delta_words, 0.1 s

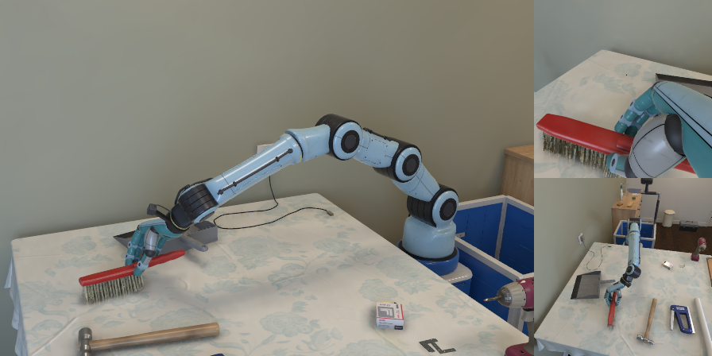R -329 753 1440, -41 88 -24, -51 0 86, 30, tips 18 31 148, 25 79 149, 5 79 148, -15 74 145, -33 76 130. Camera 815, 0 33 94, 100 -1 0

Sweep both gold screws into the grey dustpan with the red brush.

R left 15 down 2 away 20 tipaway 0 close 15t503527491i499483494m501491498l500500500
